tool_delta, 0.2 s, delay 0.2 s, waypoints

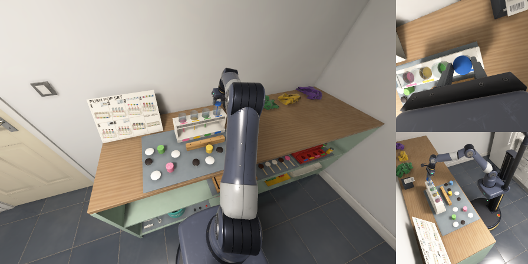R 129 495 750, -12 92 38, 95 0 30, 44. Base. Head -17 46. Camera 744, 0 72 70, 100 0 0

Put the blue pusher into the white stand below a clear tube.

R490500525500500500496 B500500500
